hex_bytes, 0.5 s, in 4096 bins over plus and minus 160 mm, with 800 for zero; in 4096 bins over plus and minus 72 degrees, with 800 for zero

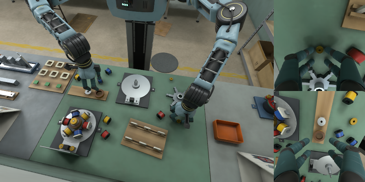R -204 531 376, 0 100 0, 1 0 100, 48, tips 19 -32 131, 19 32 131, -19 32 131, -19 -32 131. L 211 632 241, 0 100 0, -98 0 19, 26, tips 19 21 131, 19 -21 131, -19 -21 131, -19 21 131. Base. Camera 647, 0 85 53, 100 0 0

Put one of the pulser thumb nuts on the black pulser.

800800800800800800905800800800800800800800800800800800800800800800800800800E9B8007AF7F980087B7FD80087E7FC8007837F9800800800
